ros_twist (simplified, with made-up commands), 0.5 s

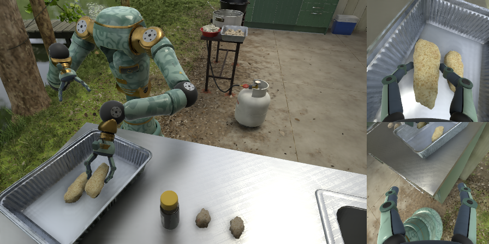R 338 18 1027, 42 68 -60, 76 -62 -17, 83, tips 0 -50 96, 0 49 97. L 543 302 967, 72 17 -67, 28 -96 6, 34, tips 0 21 96, 0 -24 97. Camera 766 658 1436, -70 -35 -62, -45 89 1

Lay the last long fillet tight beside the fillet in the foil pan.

right_twist: {linear: {x: 0.000, y: 0.000, z: 0.000}, angular: {x: 0.00, y: 0.00, z: 0.00}}
right_gripper: {position: 0.083}
right_thumb: {thumb_x: 0.000, thumb_y: 0.000, thumb_z: 0.000}
right_index: {index_x: 0.000, index_y: 0.000, index_z: 0.000}
left_twist: {linear: {x: 0.011, y: -0.015, z: -0.069}, angular: {x: 0.00, y: 0.00, z: -0.03}}
left_gripper: {position: 0.019}
left_thumb: {thumb_x: 0.000, thumb_y: 0.000, thumb_z: 0.000}
left_index: {index_x: 0.000, index_y: 0.000, index_z: 0.000}
